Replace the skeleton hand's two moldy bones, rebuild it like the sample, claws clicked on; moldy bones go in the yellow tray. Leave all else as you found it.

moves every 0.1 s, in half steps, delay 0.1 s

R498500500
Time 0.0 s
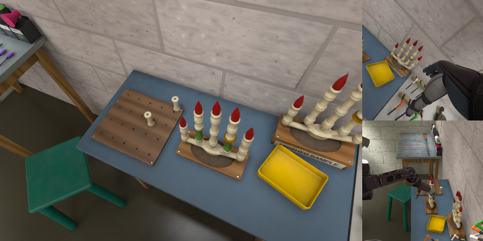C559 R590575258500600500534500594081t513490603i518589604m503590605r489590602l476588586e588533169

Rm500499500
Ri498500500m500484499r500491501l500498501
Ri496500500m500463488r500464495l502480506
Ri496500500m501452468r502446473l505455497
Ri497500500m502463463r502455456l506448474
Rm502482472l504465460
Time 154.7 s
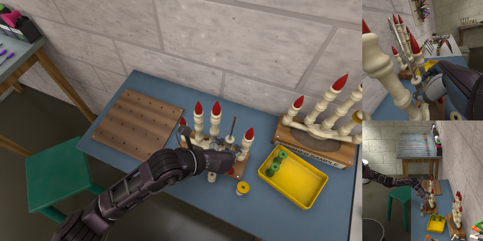C559 R518638310537557573589500455017t513519604i513560605m505536562r491534555l482533549e427640254

R483504442r500499501e511556447
R496518428500496500500e513558441
R512532420500490500500
R528540416500488500500
R532542418500488500500
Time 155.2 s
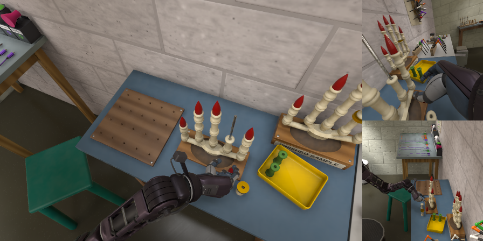C559 R518643294534557575591500459017t513519604i513560605m505536562r491533556l481533549e431653240

R531542424500490500500
R528536433500492500500
R520526451500494500500
R511516469500496500500
R503506486
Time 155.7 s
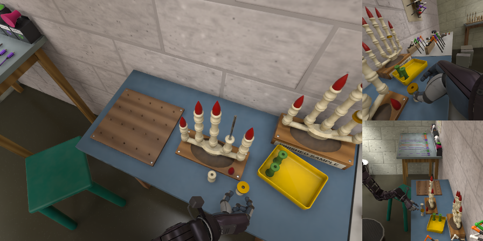C559 R524651279528557577594500466017t513519604i513560605m505536562r491533556l481533549e436660228

R501502494
hold
hold
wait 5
R497500502
hold
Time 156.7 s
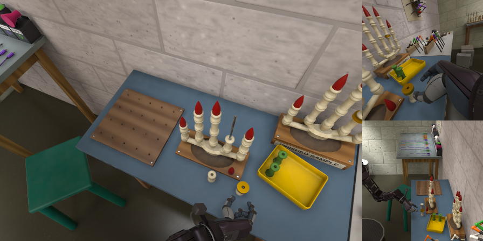C559 R525652277528557577594500466017t513519604i513560605m505536562r491533556l481533549e436661226

R498500501
hold
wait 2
R502506511t500496500i500504500
R506512520
R510514529
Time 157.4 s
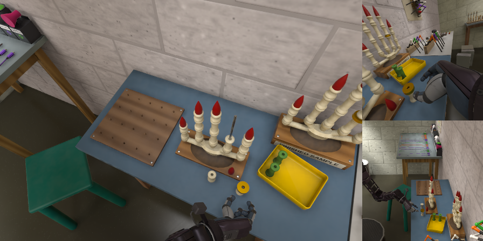C559 R526653278528557577594500466019t513517604i513562605m505536562r491533556l481533549e437660227

R508514531
R508512531
R508510526
R504506517
hold
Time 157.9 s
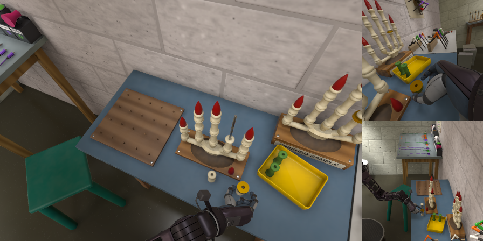C559 R528657286528557577594500466023t512515604i513564605m505536562r491533556l481533549e438658231

hold
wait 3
Rt500506500i500495500l501499501
hold
Ri500495500
Rt500504500i500495500
